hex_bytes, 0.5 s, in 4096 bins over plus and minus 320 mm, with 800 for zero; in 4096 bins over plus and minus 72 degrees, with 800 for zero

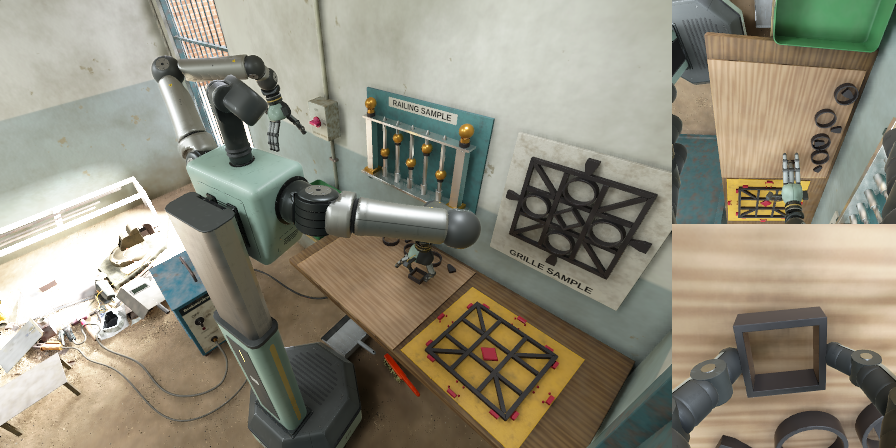R 221 1002 897, -5 100 5, -70 -7 71, 49, tips 0 -35 145, 23 85 142, 0 32 146, -23 85 142. L -246 570 1269, 17 98 -7, 74 -8 67, 126, tips 0 76 145, 23 -74 147, 0 -74 147, -23 -74 147. Base. Camera 1058, -6 63 78, 100 10 0

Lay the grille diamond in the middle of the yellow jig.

8BE5AD76D7F17DD6D3B9E8008008008007E680E8008008008007E680E7FC7FF7FF800800800000800800800800800800800800800800800800800800800
